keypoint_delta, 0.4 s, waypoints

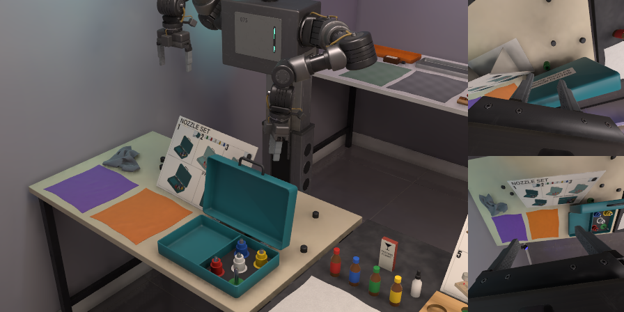R -216 678 1950, 0 100 0, 81 0 -58, 110. L 119 930 1756, -11 99 -5, 19 -3 -98, 48. Base. Camera 1230, -1 47 88, 100 2 0

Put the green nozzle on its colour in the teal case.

R500500499499500501499500501 L501615515490491477435486453 B500500500
